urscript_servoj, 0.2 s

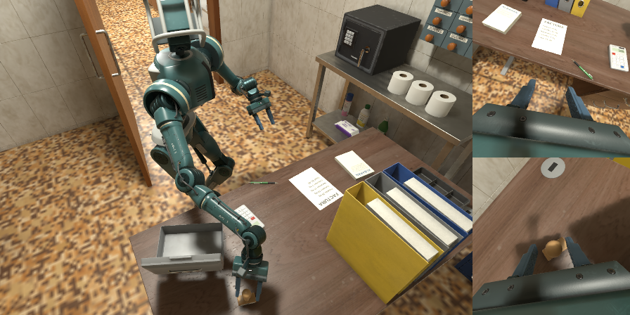R joints 46 46 -22 38 17 -71 -113, 496 -693 796, 4 -53 -84, -100 -9 1, 56. L joints 23 28 -41 135 -153 87 22, 401 53 909, 53 -41 -74, -62 -79 0, 60. Torso joints 376. Camera 578 -1020 1778, -21 67 -71, 96 28 -3
servoj([0.8026, 0.8005, -0.3769, 0.6622, 0.2987, -1.2385, -1.9701]) # right
rq_move(126) # right
servoj([0.4045, 0.4915, -0.7170, 2.3545, -2.6624, 1.5144, 0.3877]) # left
rq_move(115) # left
set_torso([0.376])

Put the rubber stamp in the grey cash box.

servoj([0.8470, 0.7744, -0.3898, 0.5491, 0.2822, -1.1639, -1.9931]) # right
